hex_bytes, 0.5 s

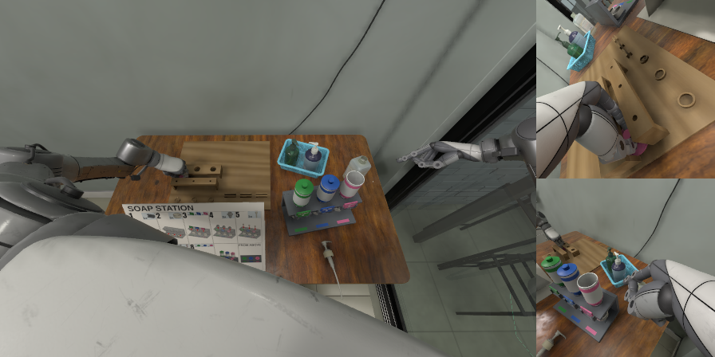R 454 547 356, -48 82 -32, -43 10 90, 0, tips 27 85 103, 30 114 134, 5 43 70, -11 40 63. L -387 810 509, -7 98 18, -100 -7 -3, 5, tips 16 -34 133, 17 -65 135, 7 -47 75, -11 -43 66. Base. Head 22 58. Camera 847, 0 85 53, 100 0 0

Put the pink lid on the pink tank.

804802801800800800FFF80080080080080080080080080080080080081F7687ED8089BD838FFF8008008008008008008027FD7D18007F07C8800800800800800
